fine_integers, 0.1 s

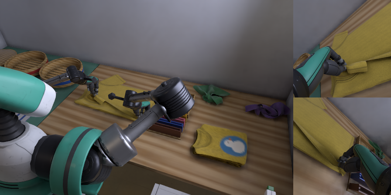R 534 -195 867, 0 0 -100, 99 -11 0, 0, tips 15 41 124, 23 51 126, 6 51 126, -12 47 122, -28 49 109. L 628 88 884, 0 0 -100, -99 12 0, 0, tips 14 -38 125, 21 -50 125, 5 -50 125, -12 -47 122, -28 -49 109. Base. Camera -241 -473 1680, 73 22 -65, 26 -96 -3
53411,-19475,86663,-23386,-20940,59,0,1475,4128,12450,2279,5107,12595,639,5125,12623,-1248,4719,12199,-2767,4916,10936,62834,8773,88411,20814,-23503,69,0,1401,-3835,12478,2085,-4962,12540,465,-4956,12460,-1248,-4723,12198,-2761,-4923,10950,0,0,0

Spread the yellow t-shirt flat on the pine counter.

53303,-19473,86437,-23389,-20934,61,37,1938,7658,10468,1865,3069,11658,485,3914,11955,-1248,4712,12199,-2757,4913,10937,62414,8788,87286,20802,-23495,53,0,1976,-7498,10606,1900,-2947,11596,494,-4133,12035,-1244,-4792,12189,-2752,-4920,10950,-8,0,0
